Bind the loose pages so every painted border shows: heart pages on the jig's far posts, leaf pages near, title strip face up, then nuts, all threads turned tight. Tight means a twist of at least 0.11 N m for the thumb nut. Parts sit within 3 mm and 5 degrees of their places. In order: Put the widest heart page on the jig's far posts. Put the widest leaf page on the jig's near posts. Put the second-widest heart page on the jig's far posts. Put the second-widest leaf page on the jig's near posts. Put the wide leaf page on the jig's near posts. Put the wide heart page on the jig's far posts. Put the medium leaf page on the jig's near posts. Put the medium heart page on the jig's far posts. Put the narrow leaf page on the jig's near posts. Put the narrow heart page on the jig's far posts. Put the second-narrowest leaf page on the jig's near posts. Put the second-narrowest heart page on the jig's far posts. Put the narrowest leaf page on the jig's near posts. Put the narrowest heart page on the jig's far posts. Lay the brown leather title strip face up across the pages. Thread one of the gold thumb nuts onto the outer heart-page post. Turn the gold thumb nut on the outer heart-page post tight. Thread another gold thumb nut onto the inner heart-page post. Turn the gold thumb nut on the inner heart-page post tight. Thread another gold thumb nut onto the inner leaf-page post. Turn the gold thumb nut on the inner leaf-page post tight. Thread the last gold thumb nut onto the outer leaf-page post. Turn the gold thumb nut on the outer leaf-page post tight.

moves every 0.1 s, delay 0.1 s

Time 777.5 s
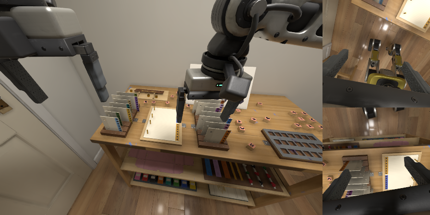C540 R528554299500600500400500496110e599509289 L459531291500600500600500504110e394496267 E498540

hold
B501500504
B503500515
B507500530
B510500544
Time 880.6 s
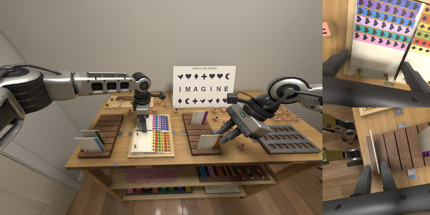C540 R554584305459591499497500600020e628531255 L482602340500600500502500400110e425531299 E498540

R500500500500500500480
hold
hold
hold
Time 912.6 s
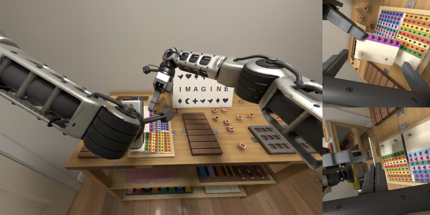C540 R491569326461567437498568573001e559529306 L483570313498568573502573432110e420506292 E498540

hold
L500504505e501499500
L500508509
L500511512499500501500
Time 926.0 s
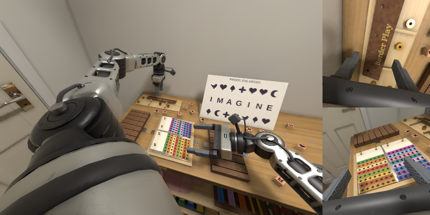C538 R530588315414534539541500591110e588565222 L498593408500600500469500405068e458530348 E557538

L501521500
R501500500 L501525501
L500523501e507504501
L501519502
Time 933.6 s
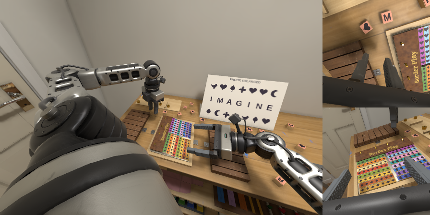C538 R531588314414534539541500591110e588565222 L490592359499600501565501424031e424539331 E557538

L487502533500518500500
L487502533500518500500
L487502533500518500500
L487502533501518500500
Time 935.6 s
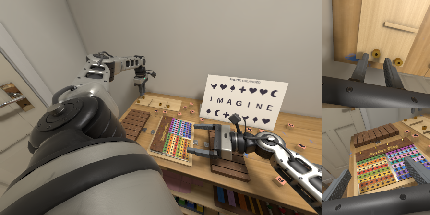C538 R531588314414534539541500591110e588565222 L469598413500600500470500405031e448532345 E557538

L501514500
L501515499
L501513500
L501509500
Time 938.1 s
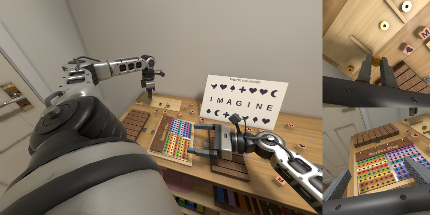C538 R531588314414534539541500591110e588565222 L485593388500600501528501404018e433535338 E557538

L517496474499481500500
L517497474500481500500
L517497473500482499500
L516497473499482499500
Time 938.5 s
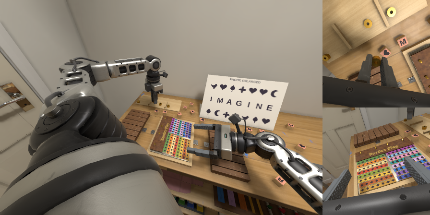C538 R531588314414534539541500591110e588565222 L492591377499600501554501416018e432535337 E557538

L516497474499481500500
L517497474499482500500
L517496473500482500500
L517497473500481500500
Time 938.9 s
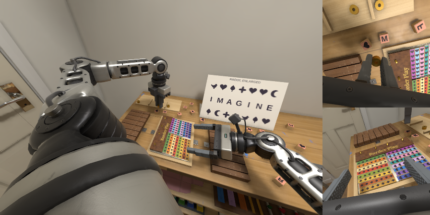C538 R531588314414534539541500591110e588565222 L499590365500600500575500434018e433535337 E557538

L516498475500482500500
L511503483499488500500
L506507491499494500500
L502505496500497499500
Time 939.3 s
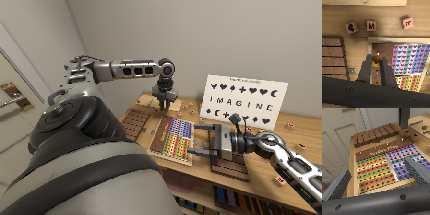C538 R531588314414534539541500591110e588565222 L506590355500600500589500454018e436534339 E557538

hold
L500500500500500500500
hold
L500501501
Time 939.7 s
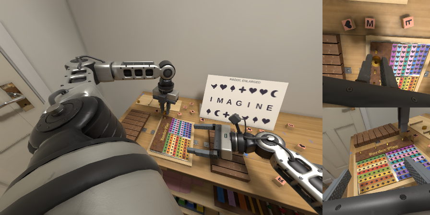C538 R531588314414534539541500591110e589565222 L506591354500600500590500456018e436534339 E557538

L500506501
L500512501
L500514501
L500513501
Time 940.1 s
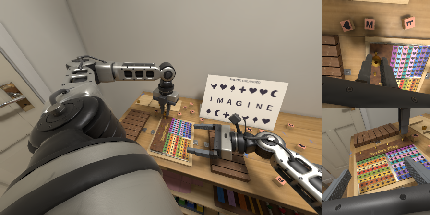C538 R531588314414534539541500591110e588565222 L506594354500600500590500456018e436534339 E557538

L500510500
L500508500
L500506500
L500504500
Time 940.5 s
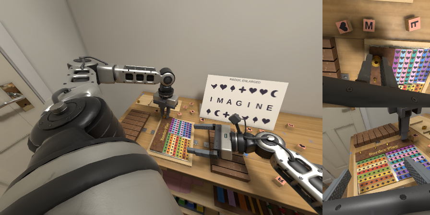C538 R531588314414534539541500591110e588565222 L506599354500600500590500456018e436534340 E557538

L500504500
L500504500500503500500
L500502501500521500500
L500502501500541500500
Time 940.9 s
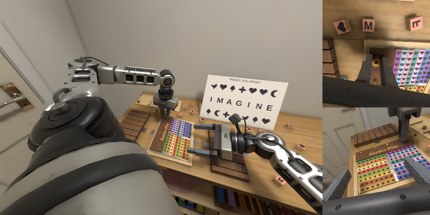C538 R531588314414534539541500591110e589565222 L506600354500600500589500454018e437534340 E557538

L500502501500550500500
L500502501500552500500
L500502501500552500500
L500502501500552500500
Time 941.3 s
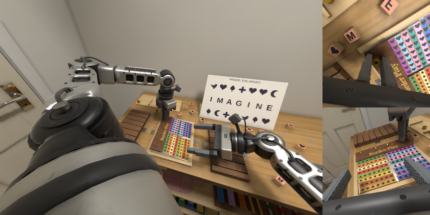C538 R531588314414534539541500591110e589565222 L506600354500600500540500408018e437534340 E557538

L500502501500551500500
L500502501500551499500
L500502502500552499500
L500502502500552500500
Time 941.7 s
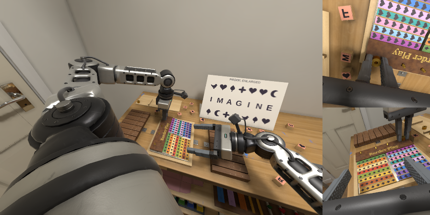C538 R531588314414534539541500591110e588565222 L507600354500600500464500407018e437534340 E557538

L500502502501552500500
L500502502501552500500
L500502502500551500500
L500502502500551500500
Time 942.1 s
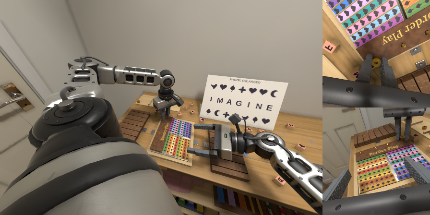C538 R531588315414534539541500591110e589565222 L506600354500600500409500459018e437534340 E557538

L500502502501552499500
L500502502501552499500
L501502502500552500500
L501502502500552500500
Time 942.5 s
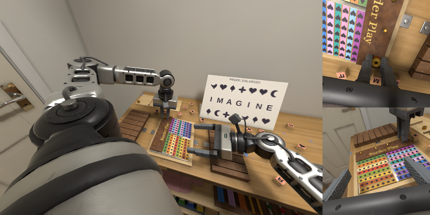C538 R531588314414534539541500591110e589565222 L506600354500600500406500534018e436534340 E557538

L501502502500552500500
L500502501501548500500
L500502501500530499500
L500502501500511500500
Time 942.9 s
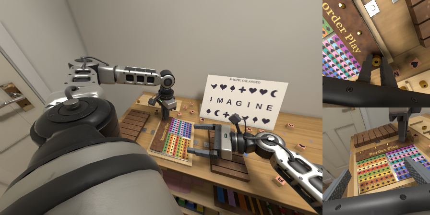C538 R531588314414534539541500591110e589565222 L506600354500600500455500589017e437534340 E557538

hold
hold
L500502501500500500510
L500502501500500500509
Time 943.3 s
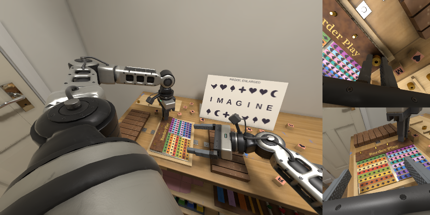C538 R531588314414534539541500591110e589565222 L507600354500600500464500593017e437534340 E557538

hold
hold
L500500500500488500500
L500500500500465500500
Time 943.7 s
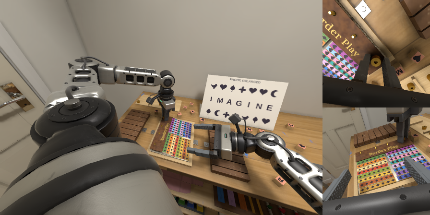C538 R531588314414534539541500591110e588565222 L506601354500600500464500593026e437534340 E557538

L500499500500450500500
L500499500500446500500
L500500500500445500500
L500500500500445500500
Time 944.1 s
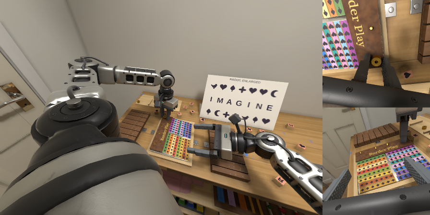C538 R531588314414534539541500591110e588565222 L506600354500600500415500552026e437534340 E557538

L500500500500445500500
L500500500500445501500
L500500500500445501500
L500500500500445500500
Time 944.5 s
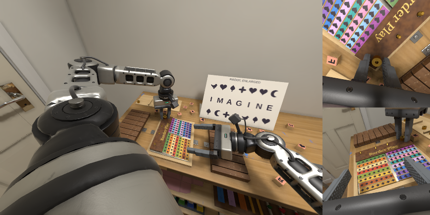C538 R531588314414534539541500591110e588565222 L506601354500600500402500482026e437534340 E557538

L500500500500446500500
L500499500500446500500
L500499500500445500500
L500500500500445500500
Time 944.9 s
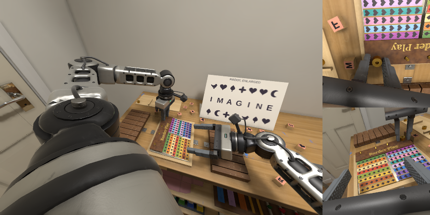C538 R531588314414534539541500591110e588565222 L507600354500600500456500410026e437534340 E557538

L500500500500445500500
L500500500500445500500
L500500500500445500500
L500500500500445500500
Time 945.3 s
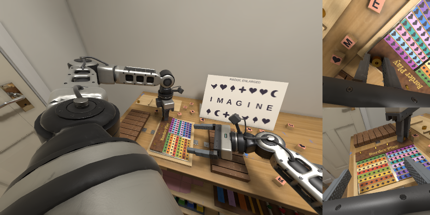C538 R531588314414534539541500591110e588565222 L506600354500600500538500407026e436534340 E557538

L500500500500445500500
L500500500500446500500
L500500500500446500500
L500500500500445500500
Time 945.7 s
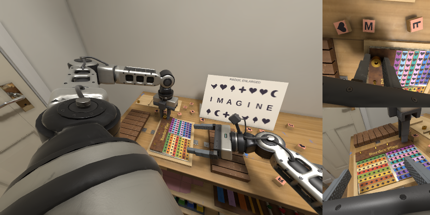C538 R531588314414534539541500591110e588565222 L506600354500600500590500456026e437534340 E557538

L500499500500445500500
L500499500500445500500
L500500499500445500500
L500500499500445500500
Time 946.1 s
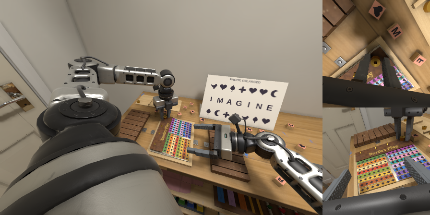C538 R531588314414534539541500591110e588565222 L506600354500600500589500546026e437534340 E557538

L500500500500445500500
L500500500500445500500
L500500500500458500500
L500500500500480500500
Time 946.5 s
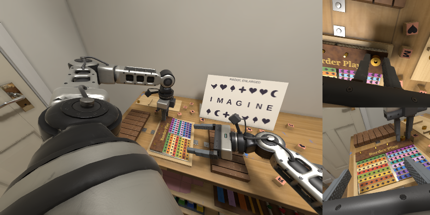C538 R531588314414534539541500591110e588565222 L506600354500600500525500597026e437534340 E557538

hold
hold
L500500500500500500486
hold
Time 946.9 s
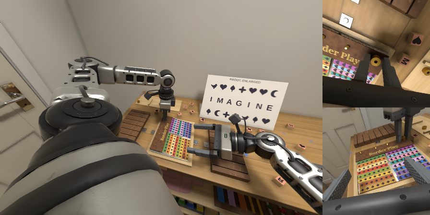C538 R531588314414534539541500591110e588565222 L506600354500600500507500600026e437534340 E557538

hold
hold
L500500501500504500500
L500500501500524499500
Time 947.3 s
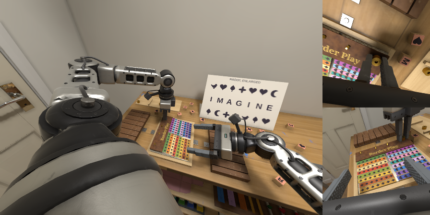C538 R531588314414534539541500591110e588565222 L506600354500600499508501600018e437534340 E557538

L500500501500544499500
L500500501501553500500
L500500501501555500500
L500500501500556500500
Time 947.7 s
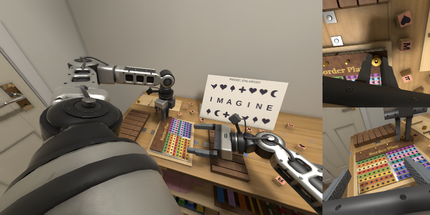C538 R531588314414534539541500591110e588565222 L506600354500600500566500575018e437534340 E557538

L500500501500556500500
L500500501500556500500
L500500502500555500500
L500500502500555500500
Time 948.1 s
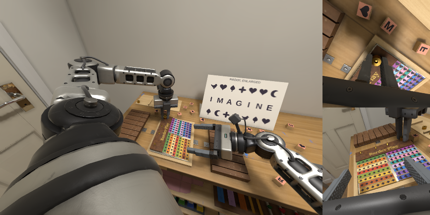C538 R531588314414534539541500591110e588565222 L506600354500600500600500501018e437534340 E557538

L500500502500556499500
L501500501501556499500
L501500501501555500500
L501500501500555500500
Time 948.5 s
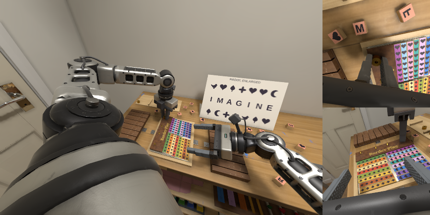C538 R531588314414534539541500591110e589565222 L506600354500600500568500427018e436534340 E557538

L500500501500556500500
L500500501500556499500
L500500501500556499500
L501500501501555500500
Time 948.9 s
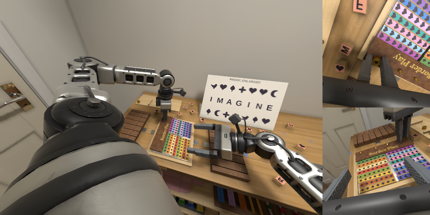C538 R531588314414534539541500591110e588565222 L506600354500600499491499400018e436534340 E557538

L501500501501555500500
L500500501500555500500
L500500501500555500500
L500500501500555500500
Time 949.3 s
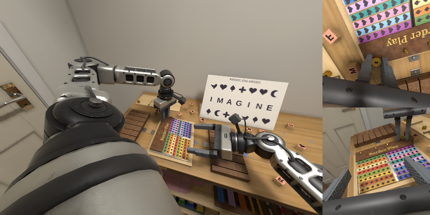C538 R531588314414534539541500591110e588565222 L506600354500600500420499440018e437534340 E557538

L500500501500555499500
L500500501500555499500
L500500501500555500500
L500500500501555500500
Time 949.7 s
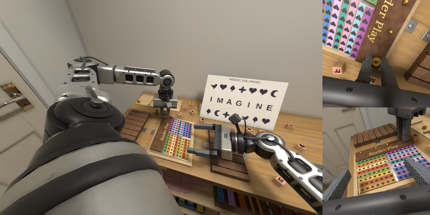C538 R531588314414534539541500591110e588565222 L506600354500600500402500520018e436534340 E557538

L500500499500555500500
L500500500500555500500
L500500500500551500500
L500500500500531500500
